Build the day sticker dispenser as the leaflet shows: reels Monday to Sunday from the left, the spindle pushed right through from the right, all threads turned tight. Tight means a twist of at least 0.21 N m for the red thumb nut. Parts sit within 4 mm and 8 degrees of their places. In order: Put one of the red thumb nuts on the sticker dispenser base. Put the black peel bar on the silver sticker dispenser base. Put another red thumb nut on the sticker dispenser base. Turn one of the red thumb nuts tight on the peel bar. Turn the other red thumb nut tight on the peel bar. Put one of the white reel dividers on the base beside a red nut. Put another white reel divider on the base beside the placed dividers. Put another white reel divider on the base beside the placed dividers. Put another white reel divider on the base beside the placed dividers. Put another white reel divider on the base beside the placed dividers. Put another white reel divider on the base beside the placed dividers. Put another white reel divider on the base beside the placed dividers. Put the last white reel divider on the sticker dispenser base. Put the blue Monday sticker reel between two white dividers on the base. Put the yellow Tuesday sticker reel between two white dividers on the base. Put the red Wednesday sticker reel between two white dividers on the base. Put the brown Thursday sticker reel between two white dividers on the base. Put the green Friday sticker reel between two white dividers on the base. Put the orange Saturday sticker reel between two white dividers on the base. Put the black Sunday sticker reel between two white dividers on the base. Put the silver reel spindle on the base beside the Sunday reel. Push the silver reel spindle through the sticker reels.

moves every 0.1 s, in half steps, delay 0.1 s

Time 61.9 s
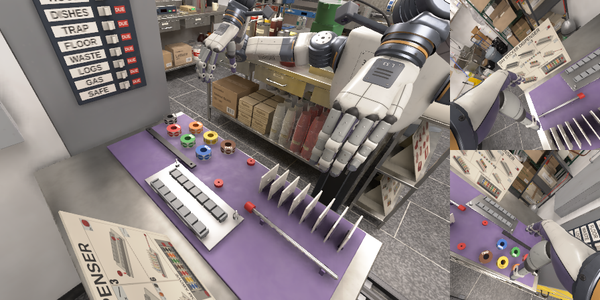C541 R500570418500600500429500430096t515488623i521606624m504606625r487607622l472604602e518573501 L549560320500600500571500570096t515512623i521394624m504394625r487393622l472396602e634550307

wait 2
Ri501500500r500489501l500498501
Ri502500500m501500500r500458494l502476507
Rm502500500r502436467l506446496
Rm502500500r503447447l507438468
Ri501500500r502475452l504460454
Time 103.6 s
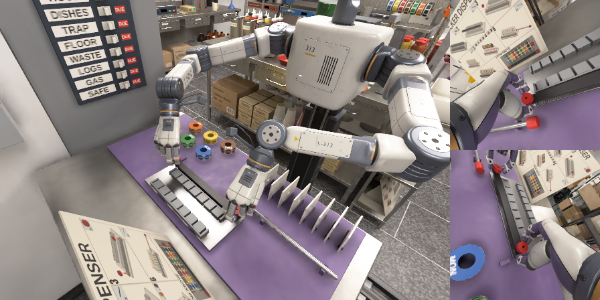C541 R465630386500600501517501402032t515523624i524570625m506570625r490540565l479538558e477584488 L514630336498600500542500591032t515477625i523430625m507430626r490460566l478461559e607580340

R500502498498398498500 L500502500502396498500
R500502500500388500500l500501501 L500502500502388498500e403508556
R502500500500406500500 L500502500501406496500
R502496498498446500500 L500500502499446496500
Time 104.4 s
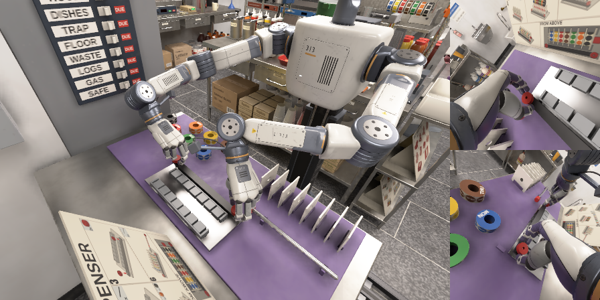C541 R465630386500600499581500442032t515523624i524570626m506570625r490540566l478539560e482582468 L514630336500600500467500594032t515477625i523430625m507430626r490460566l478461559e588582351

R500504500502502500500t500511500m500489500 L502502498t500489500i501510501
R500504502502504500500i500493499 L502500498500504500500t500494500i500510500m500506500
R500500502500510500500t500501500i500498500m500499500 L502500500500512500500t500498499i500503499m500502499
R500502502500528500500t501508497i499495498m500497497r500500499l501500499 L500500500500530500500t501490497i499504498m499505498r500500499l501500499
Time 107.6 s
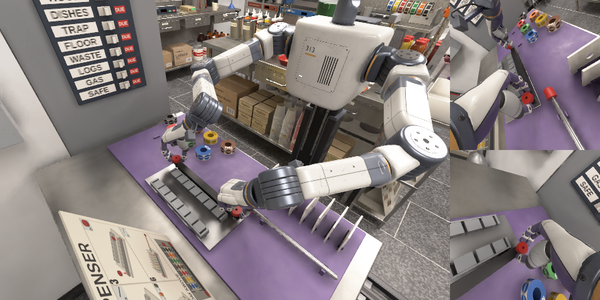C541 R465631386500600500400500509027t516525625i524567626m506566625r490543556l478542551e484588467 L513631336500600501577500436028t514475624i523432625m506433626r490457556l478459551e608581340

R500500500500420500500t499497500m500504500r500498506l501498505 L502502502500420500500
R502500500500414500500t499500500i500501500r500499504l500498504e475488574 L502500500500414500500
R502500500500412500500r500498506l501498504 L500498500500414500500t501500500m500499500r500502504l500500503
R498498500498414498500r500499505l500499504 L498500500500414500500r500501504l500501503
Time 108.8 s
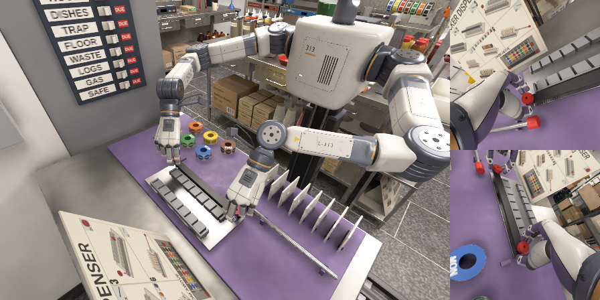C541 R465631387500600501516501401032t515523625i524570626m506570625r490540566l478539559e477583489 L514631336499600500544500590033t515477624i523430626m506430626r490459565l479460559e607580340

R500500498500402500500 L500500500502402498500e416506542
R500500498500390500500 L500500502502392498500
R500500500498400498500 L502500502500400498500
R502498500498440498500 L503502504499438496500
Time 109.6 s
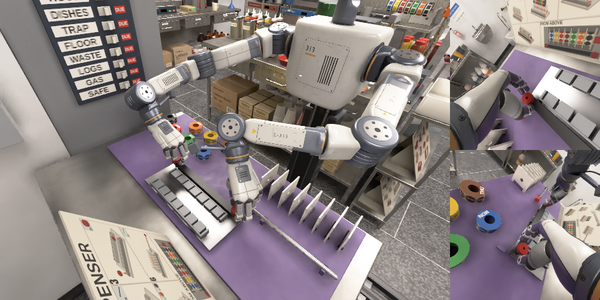C541 R465630387500600500581500442032t515523625i524570626m506570625r490540566l479539559e482582468 L514630336500600500467500594033t515477624i523430626m506430626r490459566l479460559e588582351

hold
R500502500
Rt500510500i500493499m500491500 Lt500490500i500510500m501510500
Rt500511500m500489500 L500500500t501495499i500502499m500503499
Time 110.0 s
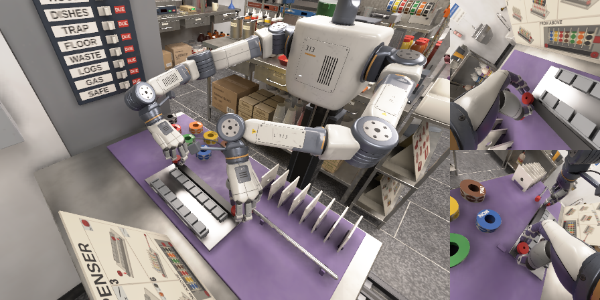C541 R465631386500600500581500442030t515524625i524569626m506569625r490540566l479539559e482582468 L514631336500600500467500594030t515476625i523431626m506431626r490459566l479460559e588582351

R500502498500502500500t500505500i499493500m500493500 L500502498500502500500t500498500i500503500m500503500
R500502498500506500500t500500499i499495500m500501499 L498502498500504500500t500495499i500503499m500503499
R500502498500516500500t500505499i499500500m500497499 L500500500500516500500t501487497i500508499m500508498r500500498l500500499
R498502500500534500500t501514497i500498499m500493498r500500499l500500499e488506545 L500500500500536500500t502480494i499511497m500510496r500500497l501500497
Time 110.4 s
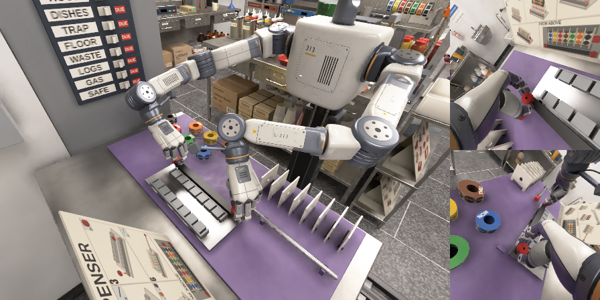C541 R465631386500600500578500438023t515527625i524563626m506566626r490540566l479539559e481582469 L514631336500600500471500596023t515473625i524435625m506435626r490459566l479460559e589582350

R498502500500558500500t502520495i499495498m500489497r500500497l500500497 L500500498500558502500t502479494i499511497m499511496
R498502500500582502500t502524492i499491497m500487495l501500497 L500500498500580502500r500500497e567486455
R500502500500596502500t501522493i498490497r500500497 L500500498500596500500r500500497l500500498
R500502500498598500500r500500497l501501498e485490576 L500500500500598500500t501479493l500500498
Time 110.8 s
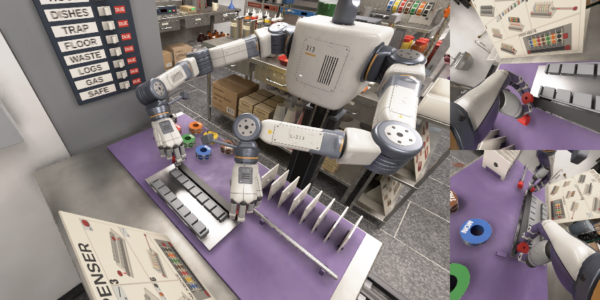C541 R465631386499600501539501408020t516530625i524564625m507566626r490540563l479539556e478583484 L514631336500600500521500598021t516472624i524437625m505436625r490459562l479460556e601580343

R500502500498592498500l501500498 L500500500502592500500r500500497l500500498
R498502500498588500500r500500497l500500498 L500502500502588500500i498509497r500500497l500499498
R498502500500588500500r500500497l500500498 L500502498500590500500e561488477
R498502500500590500500 L500502500500590502500r500499497l500499498
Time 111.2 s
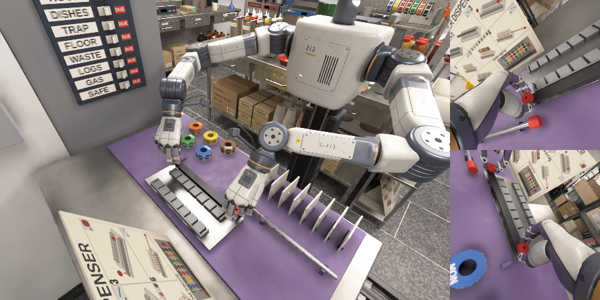C541 R465631386499600500479500402020t515530625i524564625m507566626r490540560l479539554e476581492 L514631336500600500574500567021t516472624i524436625m505436626r490459559l479460553e614579337

R498502500500592500500r500501497l500501498 L500502500502590502500e540476485
R498500500500588500500 L500502498502586500500
R498500500500586500500 L500500498502584500500t500480494r499499499l500499499
R498502502500584500500 L500500500502584502500
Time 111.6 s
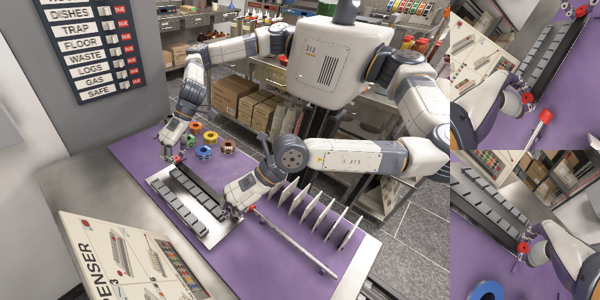C541 R465631386500600500427500432020t515530625i524564625m507566626r490541557l479540552e477583487 L514631336501600500599499514021t516472624i524436625m505436626r490459557l478459552e620575335

R498502502500586500500r500501499l500501499 L500500500502584502500
R498500502502584500500t500516495i499493498m499489496 L500500500500584502500
R498500502502590500500t500518495i499492498m499488496 L498500500500592500500
R498500502502598500500t500520494i499491497m499487495r499501499 L498500500502600500500
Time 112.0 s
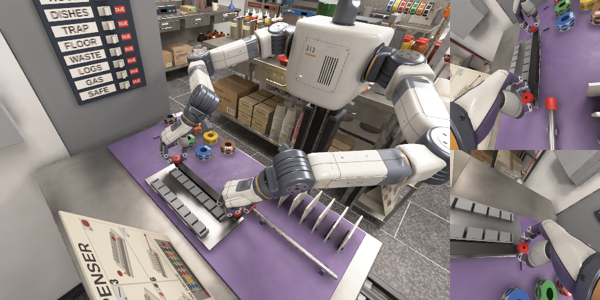C541 R465631386500600500401500485021t516529625i524564625m507566626r490542556l478541551e481586473 L514631336500600500590500456021t516472624i524436625m505436626r490458556l478458551e614579337

R498500502500586500500t500521493i498490497l500501500 L498500500502586500500
R501500504500550500500t500520493i498492497m499488495 L498500502502550500500
R501500504t500522493i498491497m499487495r500501500e505494483
L498498502500502500500
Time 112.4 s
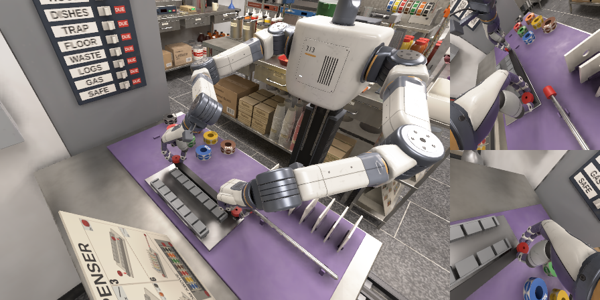C541 R465631386500600499403500524020t516529625i524564625m507565626r490543556l478542551e485587463 L514631336500600501566501425021t516472624i524436625m505436626r490458556l478458551e604580341

hold
Rt500517495i499493498m499490496 Lt499484496i499508498m500508497r500499499
R501500504502496500500t500507498i499497499m500496498 L498500502500496500500t499494499i499503500m500503499
R501500504502490500500t500499500i500501500m500501500 L498500502500490498500t500501500i500499500m500499500r500501500
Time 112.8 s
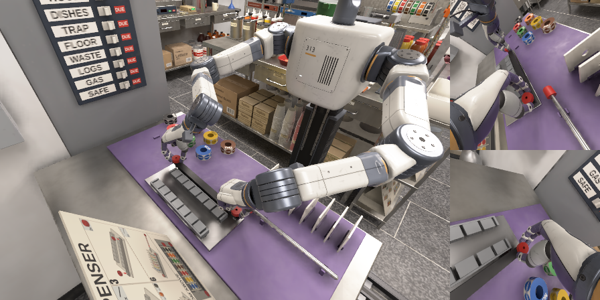C541 R465631386500600500403500524021t517529625i524564625m506566626r490543556l478542551e485587463 L514631336499600501567501426022t516473625i524436625m505436626r490457556l478458551e604580341

R500500502500472500500t500497500i500503500m500503500 L500500500500472498500t500502500i500497500m500497500r500501500
R498500502500450500500t499495500i500505500m500505500 L500500500500452500500t500504500i500495500m500495500
R500500502500430498500t498494500i499506500m500505500r500500503l500500502 L500502500500432500500i500495500
R500500502500416498500t498495499i499504500m500503499r500498506l501498505 L500500502500418500500i500497500m500496500r500500501
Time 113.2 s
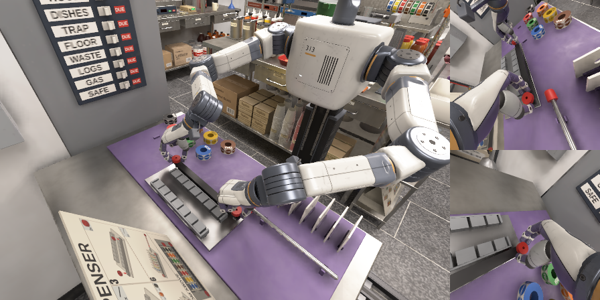C541 R465631386500600500400500496031t517524625i524569625m507570626r490543557l478542551e482586471 L513631336500600500585500448030t515476625i524431626m505431626r490458556l478458551e611581338

R502500500500410500500t498498499i500501500r500499504l501496505e474486580 L500500502500412500500r500501504l500500503
R502500500500410500500t499501499m500499499r500498506l501498505 L500498502500414502500r500501503l501502505
R502498500498412500500l500500503 L500500500500416502500m501500500r500501507l500501503
R500498500498412498500r500498503l500500503 L500500500500414500500l501502505
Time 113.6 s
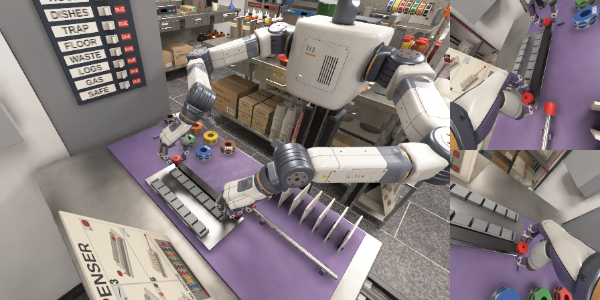C541 R465631386499600501420500440033t515522624i524570625m507571625r490541564l479539557e478584484 L514631336500600500600500504033t515477625i524430625m506429626r490460560l478460555e620577335

R502498500498408498500r500500502e487474553 L498500500500410500500
R500498500500406498500 L498500500500408500500t500499500r500500502
R500496498498406498500 L498500498500408500500r500500502l500500502
R500498498498408498500 L500500498500410500500l500500501
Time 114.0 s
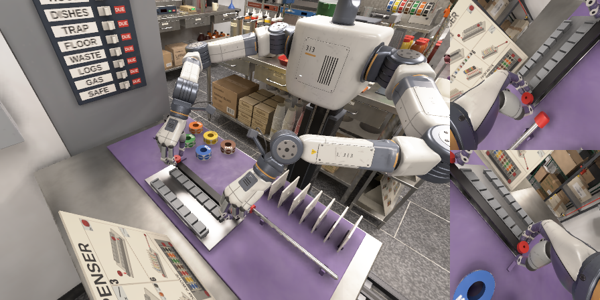C541 R465631387500600502470502405033t515523624i524570625m507570625r490540566l478539559e476580491 L514631336499600501579500561032t515477625i524430625m506430626r490460565l479461559e616578336

R500498498496412499500 L500500500500412498500
R500498498496410501500 L500500500500408498500
R500498498498408500500 L500500500500408498500e423508534
R500500498500402500500 L500502500500402498500
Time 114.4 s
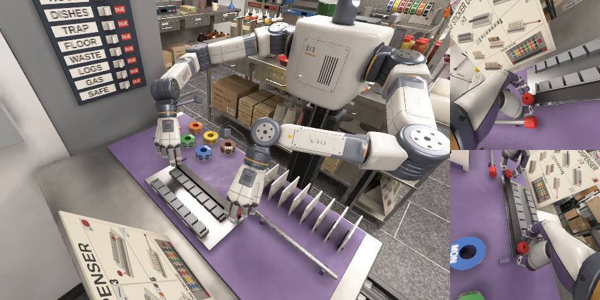C541 R465631386499600501531501405032t515523624i524570625m507570625r490540566l478539559e477582486 L514631336499600500529500596032t516476625i524430625m506430626r490460566l478461559e603580341

R500500498500392500500 L500502498500392498500
R502500500500400498500 L500502502502398498500e411510557
R502498498500438498500 L501502504501438496500
R500498500
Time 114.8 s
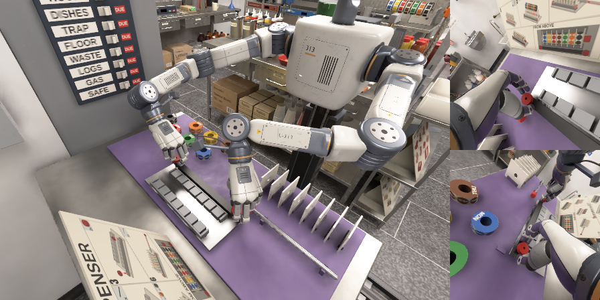C541 R465631386501600500580499440032t515523624i524570625m507570625r490540566l478539559e481581469 L513631336499600500468499595032t516476625i524430625m506430626r490460566l478461559e589582350

R500498502500496502500 L504500501500496498500
R500498502
hold
hold
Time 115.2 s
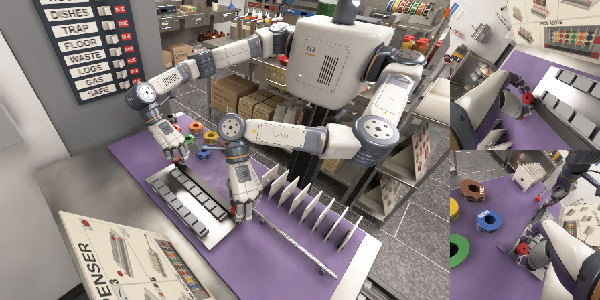C541 R465631386500600500581500442032t515523624i524570625m507570625r490540566l478539559e481581468 L514631336500600500467500594032t516476625i524430625m506430626r490460566l478461559e588582351

hold
Rt500508500i500491500m500491500 Lt499494500i500510500m500510500
Rt500510500i500489500m500489500 L500500502i500511500m500511500
R498500500t500510500i500495500 Lt500494500i500506500m500506500
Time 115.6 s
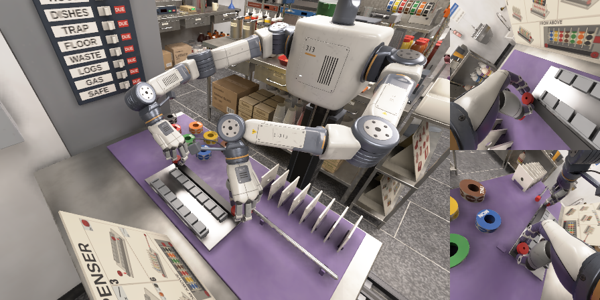C541 R465631386500600500581500442024t515526624i524565626m507566626r490540566l478539559e481581468 L514631336500600500467500594024t515474625i524435626m507435626r490460566l478461559e588582351

Rt500501499m500499499 Lt500496499i499503499m500502499
Rt501509497i498496498m499496497r500500499l501500499 Lt501487496i498505497m500504497r500500498l500500499
Rt502516495i498491497m499492496r500500497l501500497 Lt502480494i498510497m499508496r500500497l501500497
R498502500500502500500t502519495i498489497m499489496 L498500500500502500500t502478493i498512496m499510495
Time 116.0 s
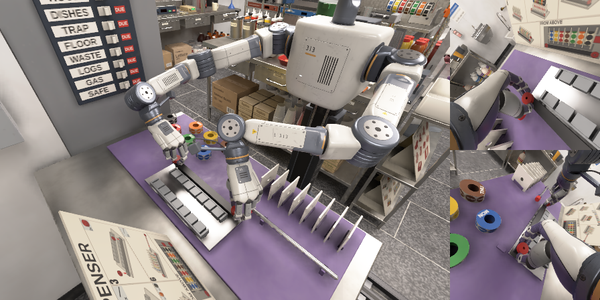C541 R465631386500600500581500442023t515527624i524565625m506565625r490540565l479539558e481581468 L514631336500600500467500594022t515472624i524435626m506436626r490460564l478461558e588582351

R500500500500506500500t502518495r500500497 L498500500500506500500r500500497
R500500500500516500500t501513497i499492498m500492498r500500497l501501498 L498500500500516500500t502480494m500510496r500500497l501499498
R498500500500534500500t501512497m500493498l501501498e488504543 L500500500500534500500l501500498
R498500500500558500500r500500497l500501498 L500500500500558500500r500500497l500500498
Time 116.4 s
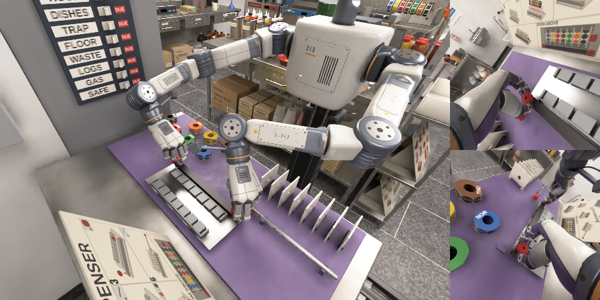C541 R465631386500600500574500433022t515527624i524564626m506565626r490540561l479540555e480582472 L514631336500600500477500597021t515472624i524435626m506436625r490460561l479460555e590582349

R498502500500582500500t501514496m500493497r500500497l500500498 L500500500500582500500l500500498
R498502500500598500500t501516495i498491497m500492496l500500498e480494591 L500500500500596500500e581486453
R498500502498598500500t502518495i498490497m500491496r500501497l500501498 L500500500502596500500r500499497l500499498
R498500502498592500500t502519494l500501498 L498500500502592502500
